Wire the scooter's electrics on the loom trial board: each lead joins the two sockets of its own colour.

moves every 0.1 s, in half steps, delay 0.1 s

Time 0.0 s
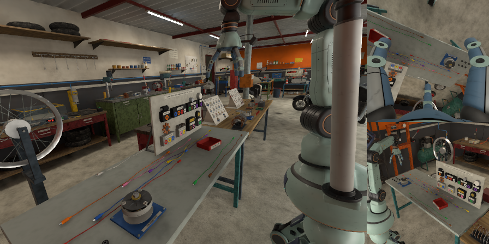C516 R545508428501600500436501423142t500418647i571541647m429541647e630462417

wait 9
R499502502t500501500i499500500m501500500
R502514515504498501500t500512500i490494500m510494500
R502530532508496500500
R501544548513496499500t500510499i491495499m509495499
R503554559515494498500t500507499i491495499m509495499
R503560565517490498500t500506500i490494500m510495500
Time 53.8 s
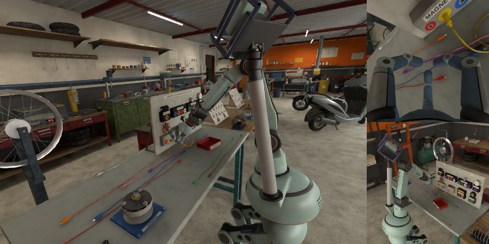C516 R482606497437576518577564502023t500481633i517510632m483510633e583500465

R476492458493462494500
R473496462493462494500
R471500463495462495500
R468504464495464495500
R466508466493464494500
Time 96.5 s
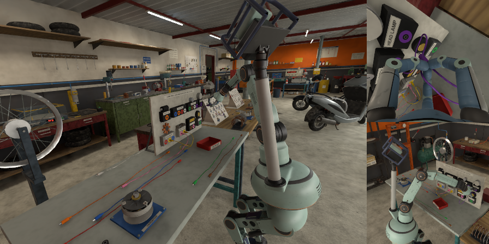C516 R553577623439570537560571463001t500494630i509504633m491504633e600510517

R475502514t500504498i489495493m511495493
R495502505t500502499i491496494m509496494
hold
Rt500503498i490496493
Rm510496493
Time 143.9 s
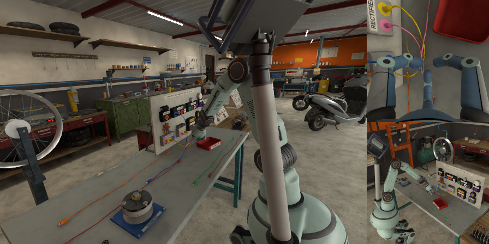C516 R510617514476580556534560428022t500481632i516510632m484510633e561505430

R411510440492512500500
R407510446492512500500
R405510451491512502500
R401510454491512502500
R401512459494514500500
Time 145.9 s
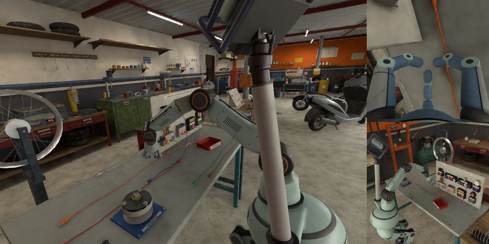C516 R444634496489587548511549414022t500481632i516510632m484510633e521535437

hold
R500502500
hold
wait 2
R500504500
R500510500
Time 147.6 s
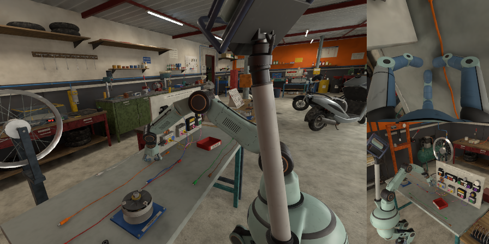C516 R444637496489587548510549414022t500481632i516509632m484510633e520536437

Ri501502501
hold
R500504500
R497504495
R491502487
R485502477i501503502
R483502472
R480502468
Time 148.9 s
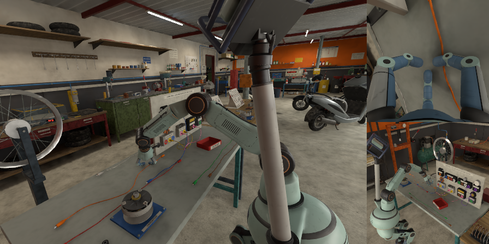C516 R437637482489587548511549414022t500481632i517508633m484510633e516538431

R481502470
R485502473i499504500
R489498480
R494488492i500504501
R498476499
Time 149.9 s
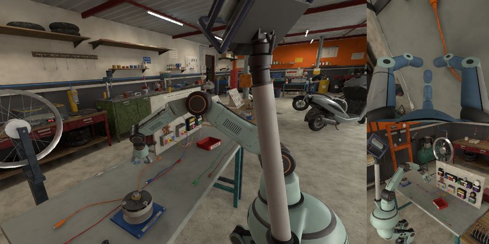C516 R433630476489587548510549414022t500481632i516510633m484510633e516536428

hold
R502476501498502499500
R508454500498504499500
R527448499501516498500
R547454496501528496500
R557466497501534496500
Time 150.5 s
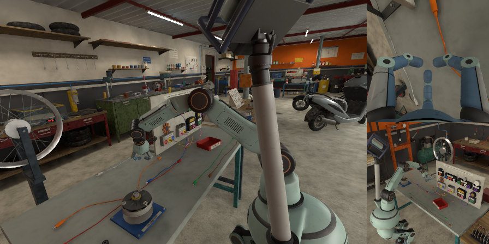C516 R437621476494587549503549413022t500481632i516510633m484510633e520531427

R559478497501536496500
R559486497502536494500
R557490497504536495500
R554496498505536495500
R549500503508536494500
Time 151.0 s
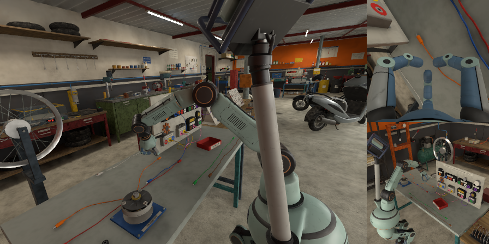C516 R454616476513586550476552418022t500481632i516510633m484510633e523527426

R538508512508536492500
R525518523508534492500
R494534536508524494500
R469544545505516497500
R462542541502508499500
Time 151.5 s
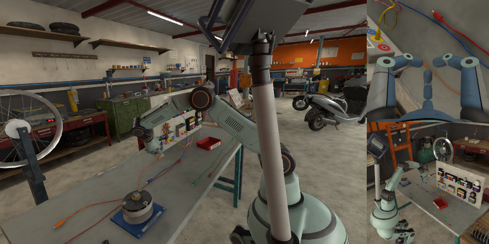C516 R459621482532581550458559431022t500481632i516510633m484510633e515538430

R467532528502502501500
R481516516
R495504505
hold
hold
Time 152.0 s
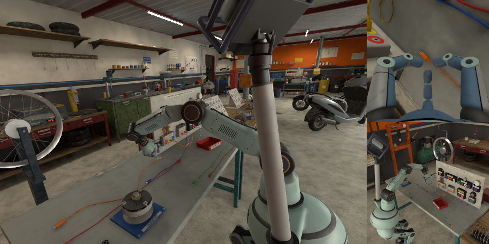C516 R454627487533580550456560433022t500481632i516510633m484510633e511546432

hold
hold
hold
R498500499
hold
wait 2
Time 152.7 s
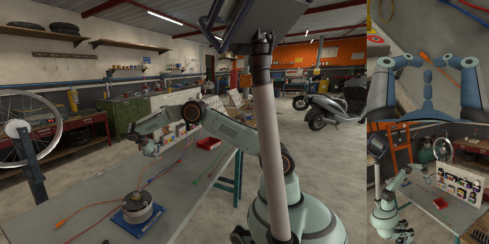C516 R453627487533580550456560433022t500481632i516510633m484510633e511546432

R500512515
R500526529502498501500
R499532533
R498530529500498500500
R499528518
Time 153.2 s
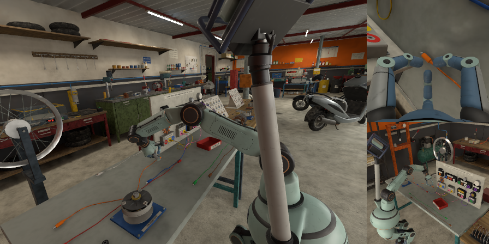C516 R453633493533580550457560433022t500481632i516510633m484510633e510550435

R500524506
R500518500
R500512500
R500506500
hold
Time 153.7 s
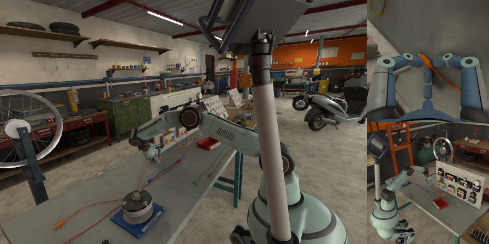C516 R453637494532580550457560433021t500482632i516509633m484509633e509552436

hold
R500504500t500505500i495497500m504497500
hold
R500504500t500504500i495498500m505497500
R499504502t500504500i495498500m505498500
R499504502t500504500i495498500m505498500
R500506500t500504500i495498500m505498500
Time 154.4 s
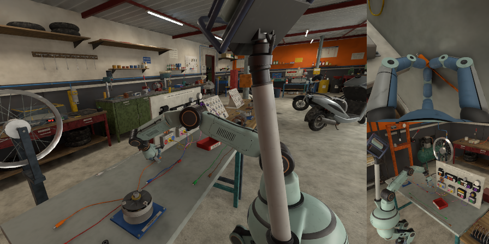C516 R453637494532580550457560433007t500488632i509505633m490506633e509553436

Rt500499500i495498500m501500500
R500506500t500502498i496498496m504498496
Rt500503497i495498495m506498495
Rt500504498
R499500502
R499494502i494498495m507497496
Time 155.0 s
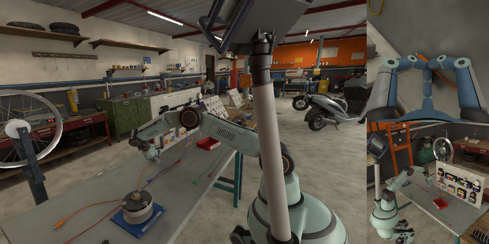C516 R453637494532580550457560433004t500490630i509504633m490505633e509553436

R500486500i492497494m507497495
R502478499m508496494
R501468498t500503499i491497494m508497494
R500464500t500503499i491496494m509497494
R500476500t500504498i490496493m510496493
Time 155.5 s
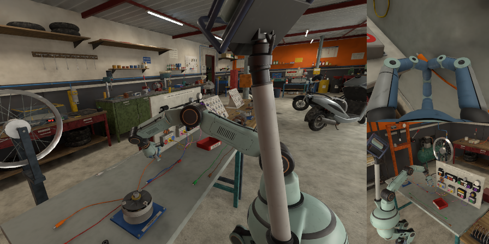C516 R453632494532580551457560433002t500492630i508503632m491503632e510549435

Ri489496492m511496493
R500498500t500504498i488495492m512495492
hold
R502498499t500505497i488495491
R517488490501500498500i487495491
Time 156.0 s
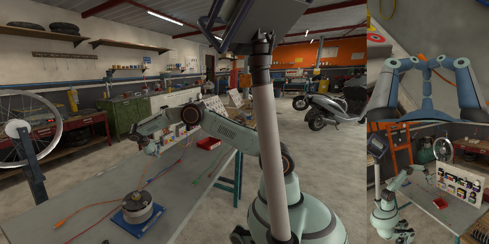C516 R454630494532580551457560433001t500492630i508503633m491503633e511549435

R537476479501498498500
R559464473502492499500
R575456477504484499500
R579456491504474501500m513495491
R581460501505468504500
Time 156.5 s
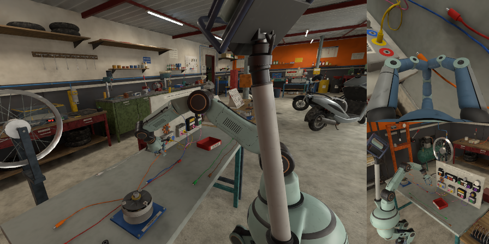C516 R469620489526578557466562430001t500492630i508503633m491503633e525527431

R576468510505466504500
R569472515503464505500
R565474520503464505500
R565474526505466505500
R564476530504466507500
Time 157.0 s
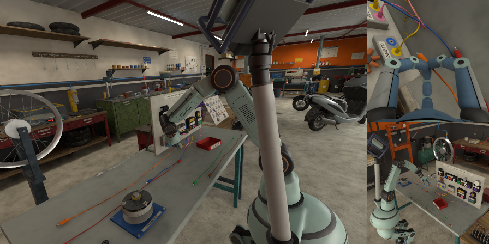C516 R486612494503577564485564424001t500492630i508503633m491503633e549508426

R568476531504466507500
R569472535504464507500
R568472539505464505500
R566468545505466505500
R567464549505464504500
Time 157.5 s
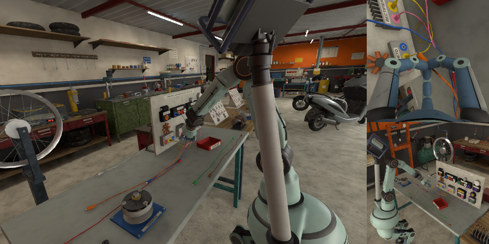C516 R504605504476574563507566425001t500492630i508503633m491503633e569500419

R561460552508464502500
R553458556508464500500
R539452562507464498500
R526450565507464496500
R509448567509466496500
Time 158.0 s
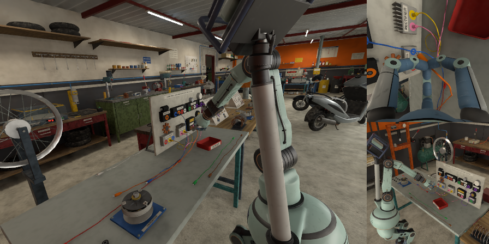C516 R517593519455570555530570435001t500492630i508503633m491503633e572499418

R490444568511466497500
R474444572512466495500
R463446575512466493500
R451458572510472494500
R443472565509480496500
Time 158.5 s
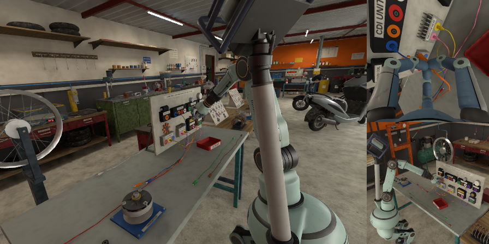C516 R511579538442568544552573456001t500492630i508503633m491503633e568504434

R447488550506490500500
R456500534
R473502515
R490500506502500501500
hold
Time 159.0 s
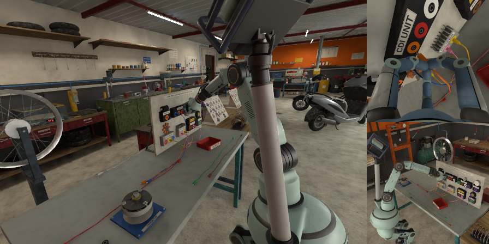C516 R500577548440568542556574462001t500492630i508503633m491503633e565509442

hold
hold
hold
R498500501498498499500
R495502505497494497500
R494504507495492496500
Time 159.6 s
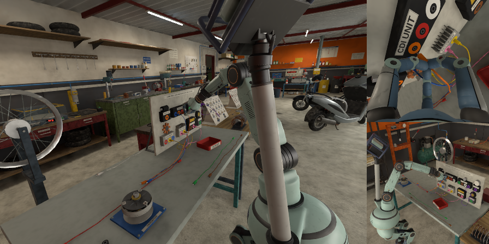C516 R500577548440569541557573463001t500492630i508503633m491503633e564509443

R492504508495492496500
R492502508495494495500
R492502506497496497500
R490500506
R490500506
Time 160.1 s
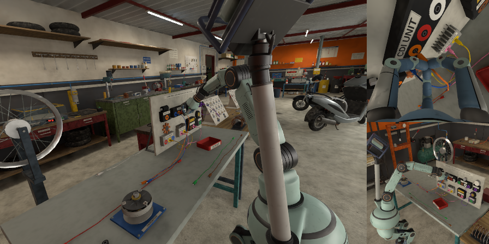C516 R497578550440572535561570463001t500492630i508503633m491503633e563512448

R490500506
R490500506
R488500507t500505497
R485500508
R485500508
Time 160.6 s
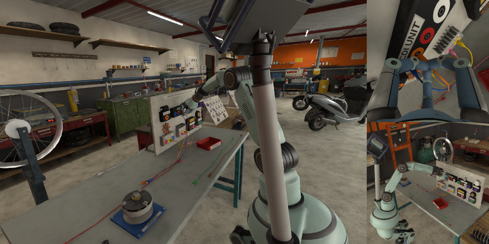C516 R496578551440572535561570463001t500494630i508504633m491504633e562513449

R483500510
R478502511i487493490
R476504512
R480504511t500504498
R475504514
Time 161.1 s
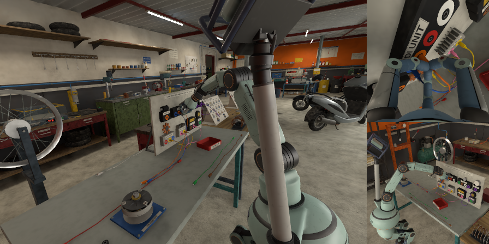C516 R494577552440572535561570463001t500495629i508506633m491506632e561515451

R473504515
R471506517
R468508520t500501499i488491492m513491492
R495506505t500498501i492492496m509493496
R495508503t500496502i493492497m508493497
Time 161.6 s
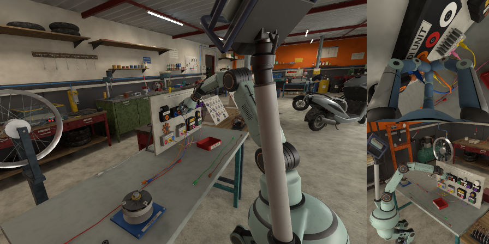C516 R494577552440572535561570463002t500496629i508507632m490506633e561514450

Rt500498501
Ri493495497
Ri492494496m508495496
Ri493495497
R493506504
R499506498
R503506497i493495496
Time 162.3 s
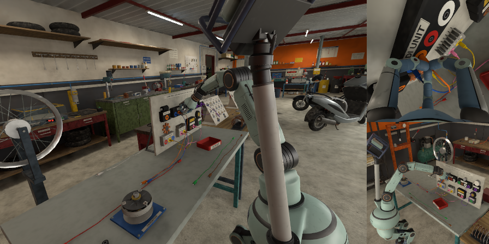C516 R494577552440572535561570463002t500493630i508505633m491505633e562514450

Rt500501500i492496495
Rt500503499i491496494m509497494
hold
Rt500504498i490495493m510496493
Ri489495492m511496492
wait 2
R498502499t500498499i496499495m504500495
Rt500491501i505504498m496504498
